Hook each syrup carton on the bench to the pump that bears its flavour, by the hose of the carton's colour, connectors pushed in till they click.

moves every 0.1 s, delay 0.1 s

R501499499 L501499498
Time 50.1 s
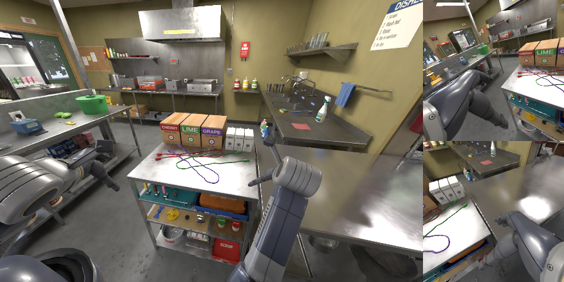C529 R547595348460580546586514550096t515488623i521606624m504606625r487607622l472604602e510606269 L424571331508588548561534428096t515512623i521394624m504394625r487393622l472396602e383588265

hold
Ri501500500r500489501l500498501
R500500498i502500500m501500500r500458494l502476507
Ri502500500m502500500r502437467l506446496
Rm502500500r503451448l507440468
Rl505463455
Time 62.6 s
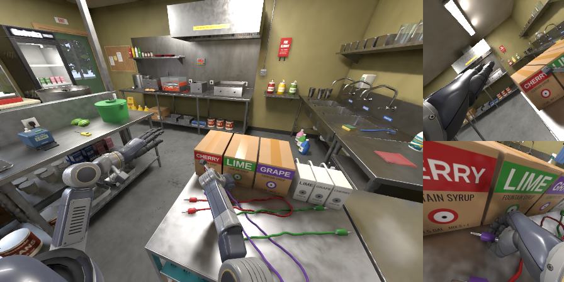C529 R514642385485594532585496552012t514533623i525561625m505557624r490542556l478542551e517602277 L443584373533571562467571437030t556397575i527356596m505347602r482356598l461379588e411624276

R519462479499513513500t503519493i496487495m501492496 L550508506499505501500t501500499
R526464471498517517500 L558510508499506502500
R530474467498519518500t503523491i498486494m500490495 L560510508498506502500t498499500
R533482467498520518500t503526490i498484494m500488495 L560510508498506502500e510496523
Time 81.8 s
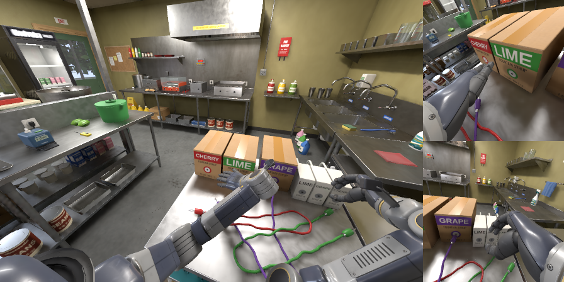C529 R601591332480580557564467570030t515524624i523569626m506569625r490540566l479539560e546617277 L531623364521594528570505429030t556396575i527356597m505347602r482355597l461380589e478619305

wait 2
Lt504502501i500502502
Lt518518511i499510510m500507506r500509508l500501500
Lt521547529i498519517m501521516r502549523l502519512
Lt500574543i498527520m501532519r506591504l511560510
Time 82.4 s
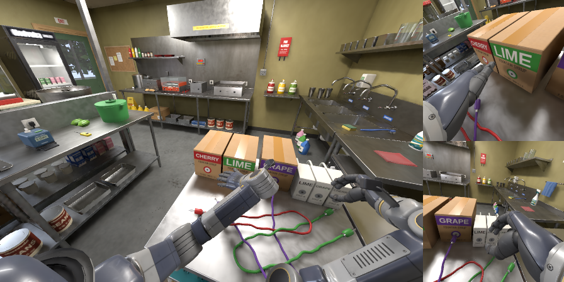C529 R601591332480580557564467570030t515524624i523569626m506569625r490540566l479539560e546617277 L531623364521594528570505429034t567406581i526363604m505351607r482362603l461382591e478619305

Lt458588539i498525516m501537515r507588464l516576481
Lt441570521i499519510m501526508r505551452l512554459
Lt458542504r502513469l510519463
Lt482519497r501502490
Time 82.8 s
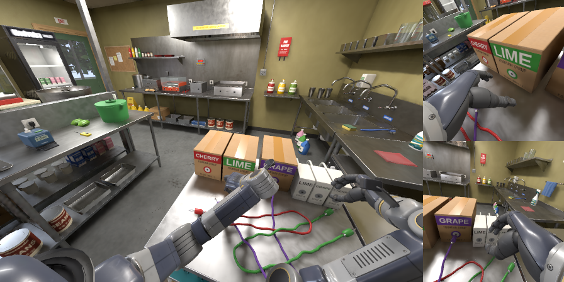C529 R601591332480580557564467570030t515524624i523569626m506569625r490540566l479539560e546617277 L531623364521594528570505429094t528501626i524392623m506392625r490460575l477461570e478619305

Lt492507498m500501500r500500494l502500495
R499497499 L499497499r500499495l501500498e498495503
R499490499e498489501 L499491499e498489503
R499482499e499482501 L499482499e500482501
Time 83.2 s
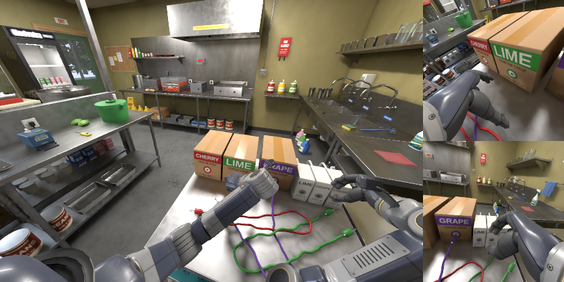C529 R601591332480580556564467570030t515524624i523569626m506569625r490540566l479539560e545616278 L531623364521594528570505429096t516512623i524394624m506394626r490460567l479461560e477618305

R499477499e500478501 L499477499e501478501
R500477499e500478501 L499477499e501478501
R500481499e499481499 L499481499e500480500
R499489499e499489498 L499489499e500487499
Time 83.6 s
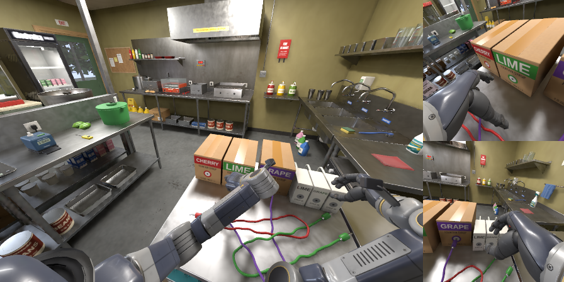C529 R601590332480580557564467570030t515524624i523569626m506569625r490540566l479539560e545615278 L531623364521594528570505429096t515512623i524394624m506394626r490459566l479461560e478617306

hold
hold
hold
hold
